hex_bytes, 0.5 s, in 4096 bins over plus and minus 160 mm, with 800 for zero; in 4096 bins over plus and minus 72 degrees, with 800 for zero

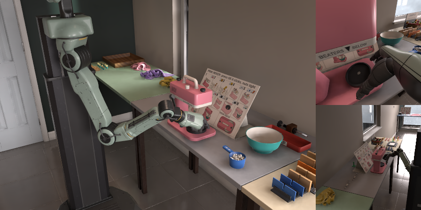R 172 688 1341, 12 76 64, 98 0 -19, 82, tips 19 -13 147, 19 124 149, 8 52 89, -14 49 79. Base. Camera 1549, -1 39 92, 100 3 0

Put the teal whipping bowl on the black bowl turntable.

6B17C3708800800800499800800800800800800800800800800800800800800800
